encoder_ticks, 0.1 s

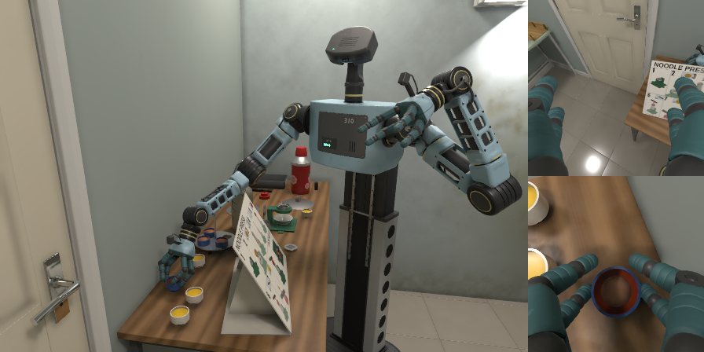R joints 35 22 -34 49 48 -35 73, 660 -253 42, 61 21 -76, 32 -95 0, 29, tips 19 -25 129, 19 20 129, -19 32 131, -19 -32 131. L joints 14 56 43 142 86 -96 97, 395 302 547, 81 -31 -50, -44 -89 -16, 112, tips 19 66 131, 19 -66 131, -19 -66 131, -19 66 131. Torso joints 785. Base. Camera 1141 694 684, -66 -70 -28, -72 69 -1
2447,2301,1661,2607,2599,1646,2875,29,19,-25,129,19,20,129,-19,32,131,-19,-32,131,2204,2690,2538,3664,3031,960,3157,112,19,66,131,19,-66,131,-19,-66,131,-19,66,131,785,0,0,2048

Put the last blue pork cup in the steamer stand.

2442,2311,1662,2632,2590,1633,2892,28,19,-24,129,19,19,129,-19,19,129,-19,-20,128,2204,2690,2537,3664,3031,960,3157,112,19,66,131,19,-66,131,-19,-66,131,-19,66,131,785,0,0,2048
